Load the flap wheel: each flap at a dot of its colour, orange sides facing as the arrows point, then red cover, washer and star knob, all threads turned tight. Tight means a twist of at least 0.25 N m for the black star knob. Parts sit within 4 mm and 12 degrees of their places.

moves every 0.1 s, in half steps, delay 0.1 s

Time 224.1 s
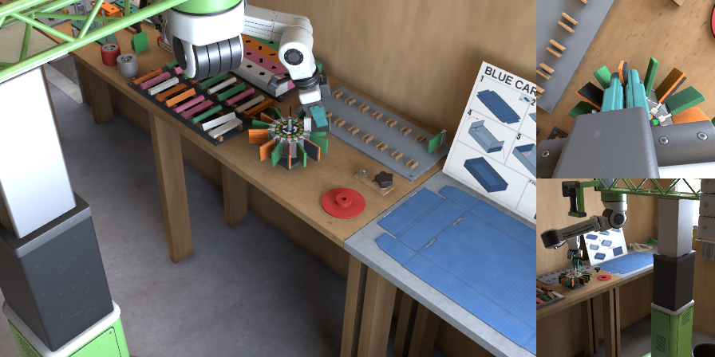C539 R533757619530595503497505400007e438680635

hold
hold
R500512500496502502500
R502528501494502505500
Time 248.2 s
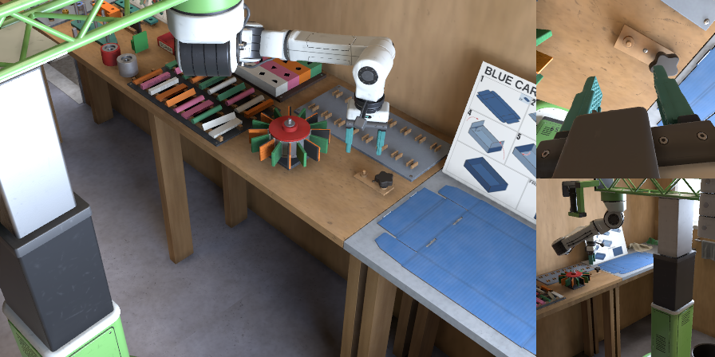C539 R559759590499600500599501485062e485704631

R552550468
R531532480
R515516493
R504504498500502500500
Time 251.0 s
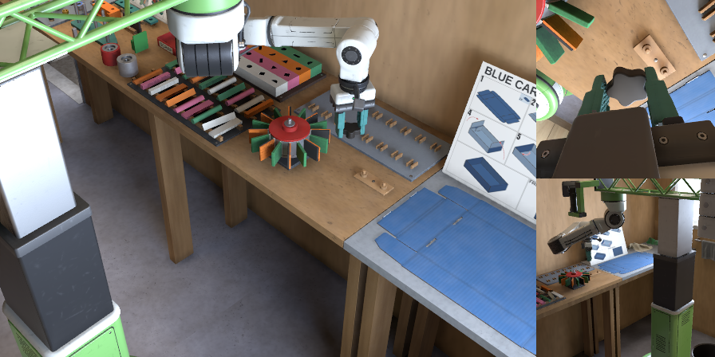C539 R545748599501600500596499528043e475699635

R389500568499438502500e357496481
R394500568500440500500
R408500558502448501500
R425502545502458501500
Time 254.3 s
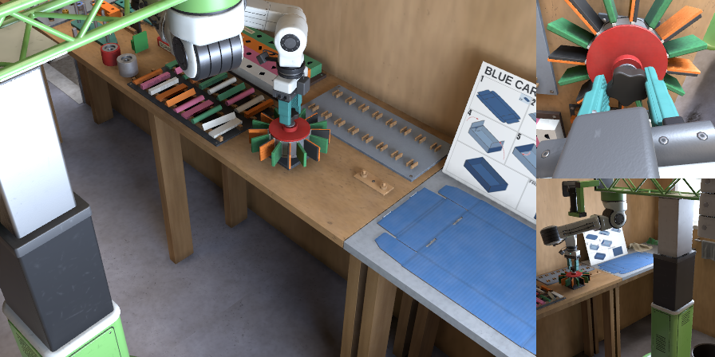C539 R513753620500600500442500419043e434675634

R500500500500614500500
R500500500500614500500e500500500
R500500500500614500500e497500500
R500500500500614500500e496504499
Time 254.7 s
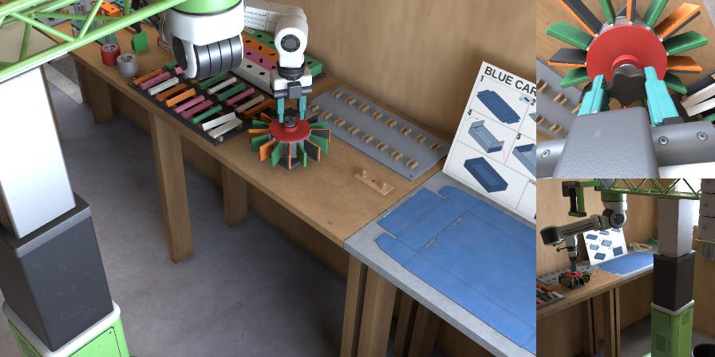C539 R513753620500600500401500488043e434675634

R500500500500616500500e498504499
R500500500500616500500e497498500
R500500500500616500500e500492503
R500500500500602500500e502496501
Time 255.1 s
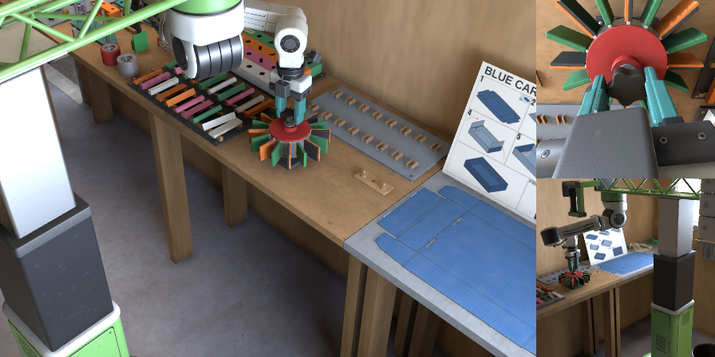C539 R513753619500600500425500566043e434675634

R500500500500560500500
hold
hold
R500500500500500500513
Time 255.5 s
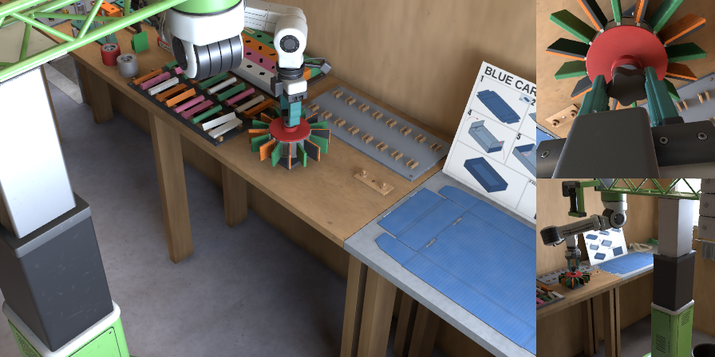C539 R513753619500600500463500593043e434674634

hold
hold
hold
hold
hold
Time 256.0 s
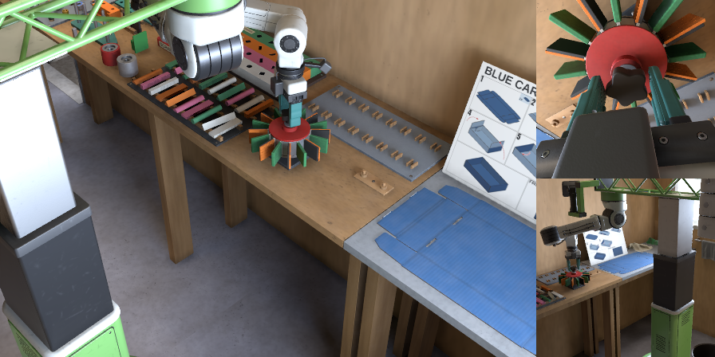C539 R513753620500600500463500593056e434674634

R500498500500498500500
R500498500500466500500
R499500502500422500500
R499500502500394500500
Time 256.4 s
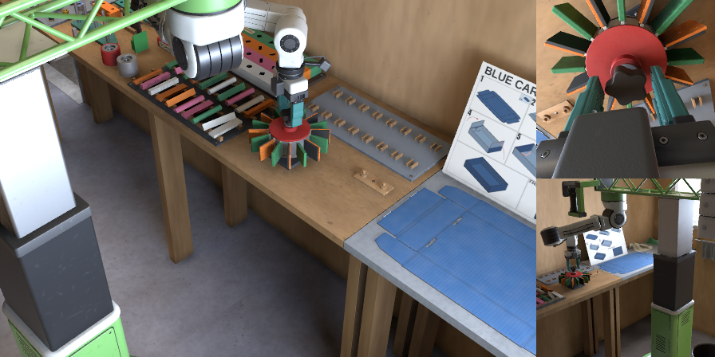C539 R513753620500600500448500585056e434675634

R499500502500386500500
R500500500500386500500
R500500500500386500500
R500498500502384501500
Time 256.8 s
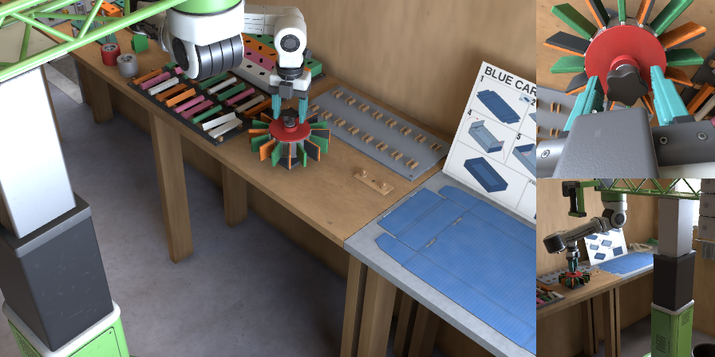C539 R513753620500600500402500520056e431684631

R500498500502384501500
R500500500500386500500
R500500500500386500500
R500500500500384500500
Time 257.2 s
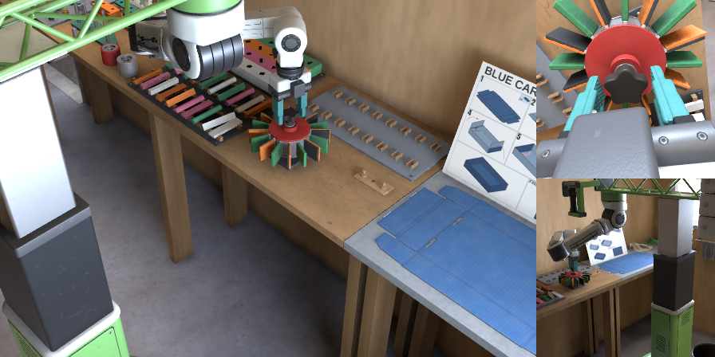C539 R512753620500600500420500441056e430695626

R501500498500384500500
R500500500500386500500
R500500500500390500500e504528483
R500500500500392500500e503514492
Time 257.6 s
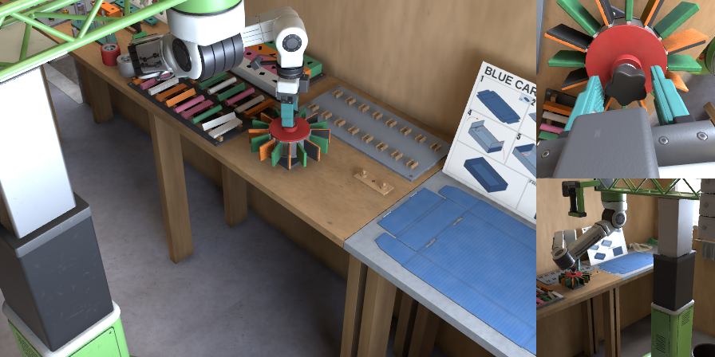C539 R513753620500600500490500400056e430706620

R500498500502392501500e503506500
R501500498500390500500e502498501
R500500500500390500500e500496503
R498500499500390500500e500500500
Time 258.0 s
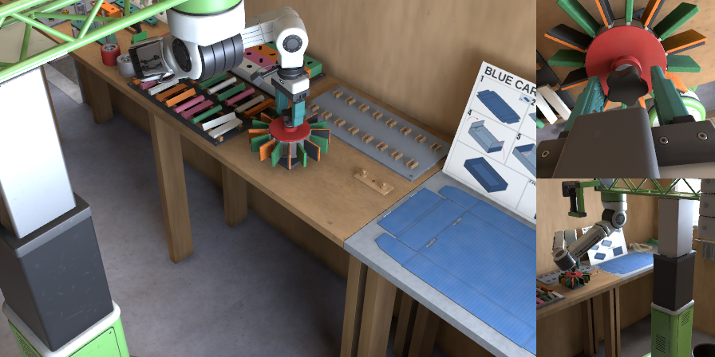C539 R513753620500600500564500423056e431708619

R500500500500390500500e501504498
R500498500500390500500e500504497
R500498500500390500500e500502500
R498500499500392500500e498494503
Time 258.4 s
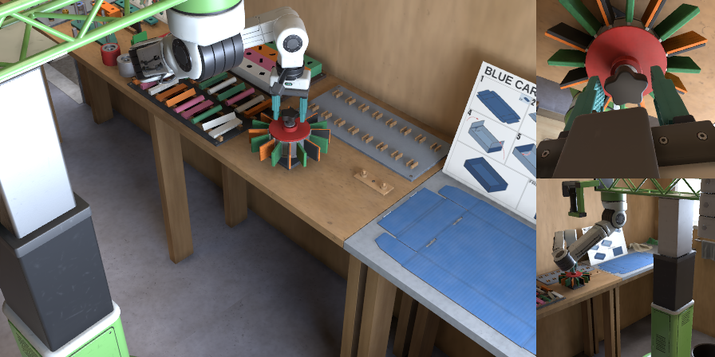C539 R512753620500600500600500493056e431708619

R498500499500392500500e498504496
R500500497500400500460e497502498
R500500497500438500460e496496502
R498498499500478500460
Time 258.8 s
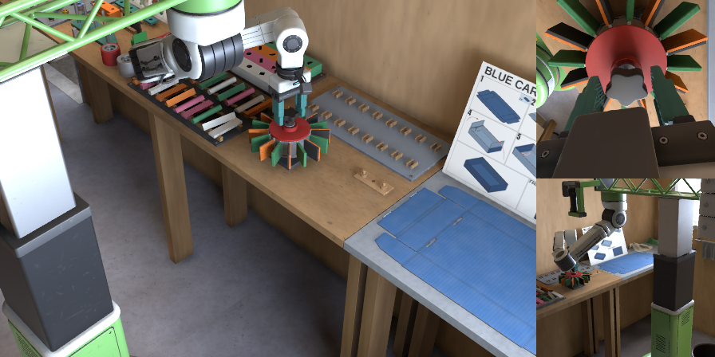C539 R512753620500600500579500561056e431709618

hold
R500500500500500500460
R500500500500500500490
R500500500500512500490
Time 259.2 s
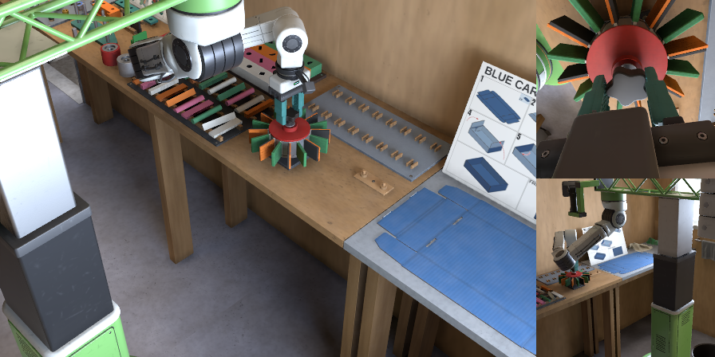C539 R512753620500600500577500564043e431708619

R500500500500552500490
R499500502500594500500e493452527
R499500502500616500500
R499500502500620500500
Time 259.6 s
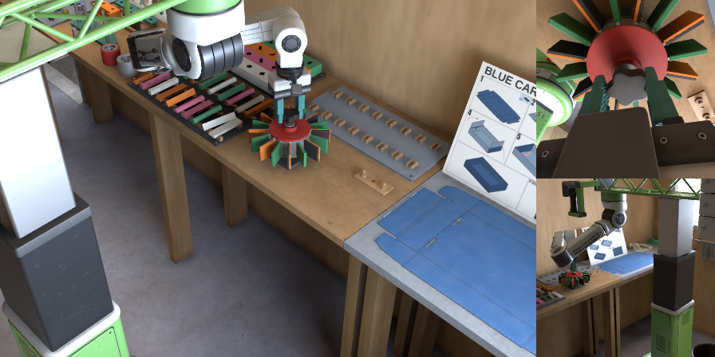C539 R512753620500600500597500523043e430703622

R502500501500620500500e501440530
R502500501500620500500
R502500501500620500500
R502500501500618500500
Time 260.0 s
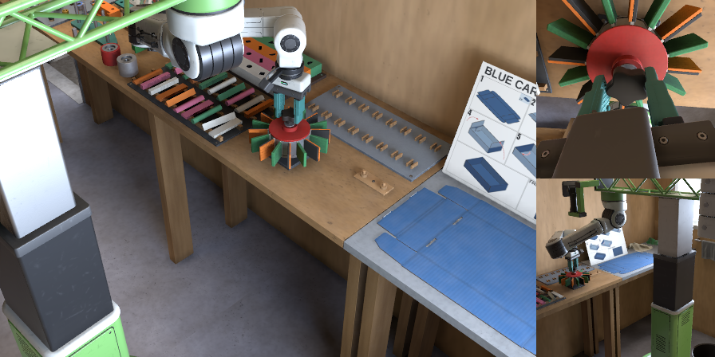C539 R512753620500600500580500440043e430691628

R502500501500618500500e510450521
R502500501500620500500
R502500501500620500500
R500500500500618500500e513452516
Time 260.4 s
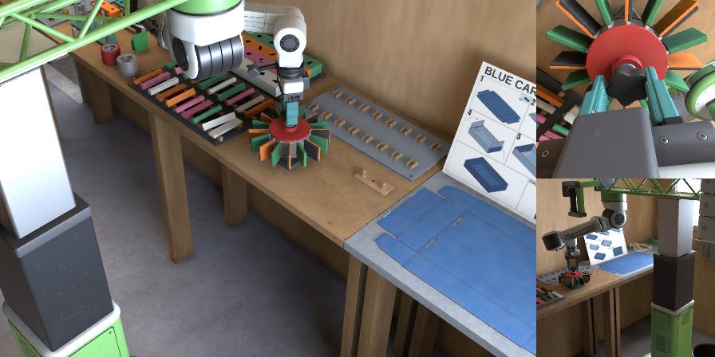C539 R513753620500600500506500400043e432681632

R500500500500616500500e510472510
R500500500502616501500e503496502
R501500498500614500500e503504500
R501500498500614500500e500502500
